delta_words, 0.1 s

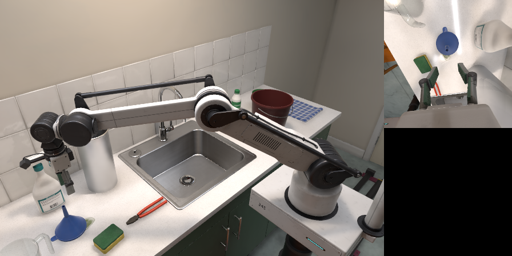R -446 717 742, 1 100 0, -67 0 74, 52. Camera 922, 0 54 84, 100 0 0

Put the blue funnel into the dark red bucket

R left 21 down 22 near 17 tipaway 0
